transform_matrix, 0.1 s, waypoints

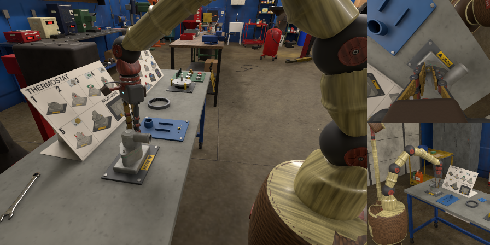R 634 121 942, -4 7 -100, -93 36 6, 19. Camera 172 529 1325, 46 -73 -50, -84 -53 0
matrix: -0.362 -0.932 -0.036 0.634 -0.931 0.359 0.072 0.121 -0.054 0.059 -0.997 0.942; gripper: 0.019

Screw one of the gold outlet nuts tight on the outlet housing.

matrix: -0.271 -0.962 -0.037 0.634 -0.961 0.268 0.071 0.122 -0.059 0.055 -0.997 0.942
